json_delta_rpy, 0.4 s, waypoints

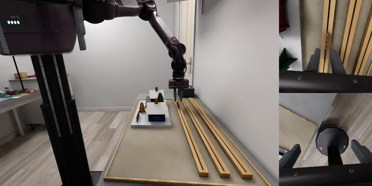R 438 69 378, 0 0 -100, 0 -100 0, 110. L 145 643 76, 0 0 -100, 56 83 0, 22. Base. Camera 739 104 349, -87 41 -27, 45 89 -7

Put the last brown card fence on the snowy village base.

{"right": {"position": {"x": 0.4, "y": 0.1, "z": -0.3}}, "left": {"position": {"x": -0.1, "y": 1.0, "z": -24.3}, "rotation": {"roll": 0.0, "pitch": 0.1, "yaw": 0.0}}}
